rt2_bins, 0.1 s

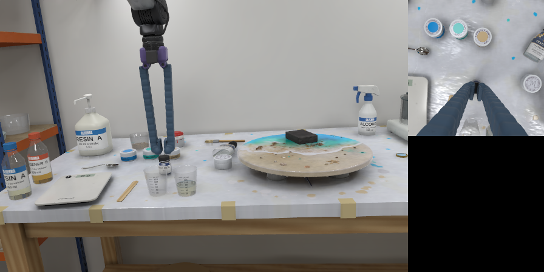R 536 -693 96, 0 1 -100, -65 -76 -1, 7. Camera -367 -152 382, 76 -60 -24, -63 -77 -7

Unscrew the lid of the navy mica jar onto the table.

0 128 128 125 128 128 128 244
